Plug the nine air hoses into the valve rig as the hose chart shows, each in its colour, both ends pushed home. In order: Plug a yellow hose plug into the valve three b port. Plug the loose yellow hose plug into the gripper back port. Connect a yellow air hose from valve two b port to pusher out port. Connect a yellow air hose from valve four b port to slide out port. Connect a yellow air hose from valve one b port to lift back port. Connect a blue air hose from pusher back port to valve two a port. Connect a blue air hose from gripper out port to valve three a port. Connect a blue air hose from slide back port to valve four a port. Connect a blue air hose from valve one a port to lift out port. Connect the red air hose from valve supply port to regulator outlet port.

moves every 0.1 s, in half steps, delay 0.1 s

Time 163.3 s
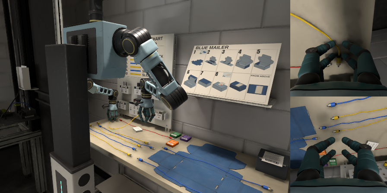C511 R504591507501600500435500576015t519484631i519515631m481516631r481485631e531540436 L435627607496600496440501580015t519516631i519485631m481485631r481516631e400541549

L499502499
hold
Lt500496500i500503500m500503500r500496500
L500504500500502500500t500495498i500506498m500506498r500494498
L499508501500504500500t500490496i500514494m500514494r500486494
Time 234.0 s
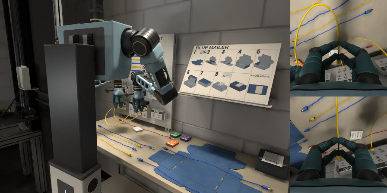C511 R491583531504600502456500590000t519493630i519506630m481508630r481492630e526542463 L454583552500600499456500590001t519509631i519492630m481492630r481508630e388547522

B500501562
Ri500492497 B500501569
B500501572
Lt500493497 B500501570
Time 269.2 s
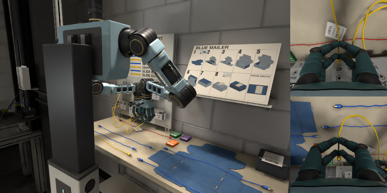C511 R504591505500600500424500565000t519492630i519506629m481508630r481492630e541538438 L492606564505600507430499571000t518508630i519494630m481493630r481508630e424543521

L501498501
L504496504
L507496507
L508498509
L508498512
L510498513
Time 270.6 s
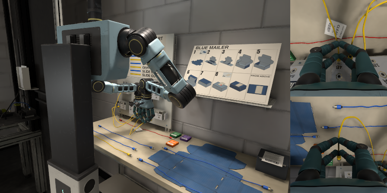C511 R504591504500600500424500565000t519492630i519506629m481508630r481492630e541538438 L494606566505600506430499571000t518507630i519495629m481494630r481506630e427541523

Lt500491496i500513493m500514493r500486493
Li500514492m500515492r500485492
Lt500489495i500516491m500516491r500483491
Lt500489494i500516491m500518490r500482490
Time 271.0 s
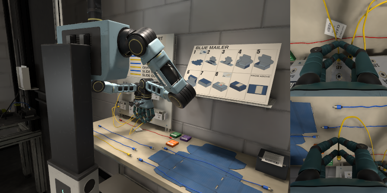C511 R504591504500600500424500565000t519492630i519506629m481508630r481492630e541538438 L494606566505600506430499571000t518506630i519495629m481495630r481506630e427541523

Lt500488494i500517490m500519489r500481489
L510498507t500487493i500519489m500520488r500480488
L510496507t500487493i500520488m500521487r500479487
Lt500486493i500521488m500522487r500478487
L510494507t500485492i500522487m500523486r500476486
Li500523486m500524485r500475485
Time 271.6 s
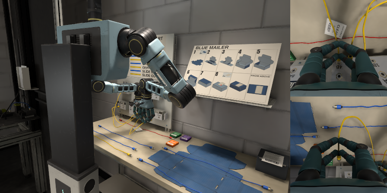C511 R504591505500600500424500565000t519492630i519506629m481508630r481492630e541538438 L494606566505600506430499571000t518506630i519496629m481495630r481506630e427541523

L510494510
L510494510i500523485
L508496509
hold
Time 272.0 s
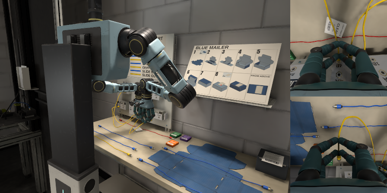C511 R504591505500600500424500565000t519492630i519506629m481508630r481492630e541538438 L494605566505600506430499571000t518506630i519496629m481496629r481506630e427541523

L510496507
hold
hold
L504498502
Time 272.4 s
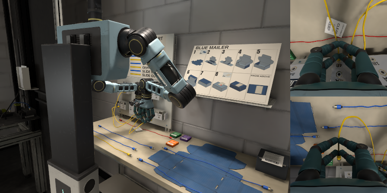C511 R504591505500600500424500565000t519492630i519506629m481508630r481492630e541538438 L494605566505600506430499571000t518506630i519496629m481496629r481506630e428540524

L500498497t500488494i500519489m500519489r500479488
Lt500498498i500505496m500506496r500493495
L497496494t500507501i500492501m500492501r500506500
L489482488t500509502i500489502m500488502r500510502
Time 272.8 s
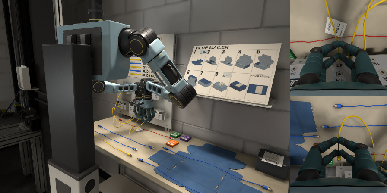C511 R505592505500600500424500565000t519492630i519506629m481508630r481492630e541538438 L494605566505600506430499571000t518507630i519495629m481496629r481506629e427541523

L479468478500500500500r500509502e478520480
L463464461
L448468445499500501500t500501500
L428470422497500503500
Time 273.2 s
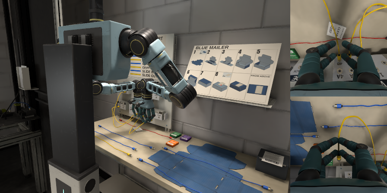C511 R505592505500600500424500565000t519492630i519506629m481508630r481492630e541538438 L491600562506600507430499571014t518515632i519485631m481485631r481515631e423545520

L412470404
L388470397494498503500
R493500504 L368472402493498504500
R468500525501500499500 L348478430493496507500e374510434
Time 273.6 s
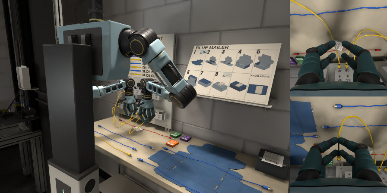C511 R505592505500600500424500565000t519492630i519506629m481508630r481492630e541538438 L474594546505600505429500571014t518515631i519485631m481485631r481515631e407552510

R438500551503500497500 L334484462493494507500e370496444
R414504581506500494500 L326492494493492507500e372482456
R413510600509500492500t500507497i500491496m500488495r500512495 L328498514494492506500e376472466
R455524612512500489500t500509496i500489495m500486493r500514493 L344500521496492507500e393468472
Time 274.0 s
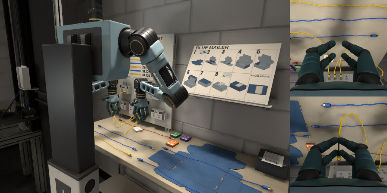C511 R494592515502600502424500566000t519492630i519506629m481508630r481492630e534541447 L446592540503600502427501568014t518515631i519485631m481485631r481515631e384552499

R510538615514500489500t500510495i500487493m500484492r500517492 L369498519497494506500e416468475
R554538606513500490500t500511494i500484492m500481490r500519490 L419498511
R573528591511500495500t500513494i500482491m500479489r500521489 L463498502
R569514573t500513493i500481490m500478488r500522488 L492498497
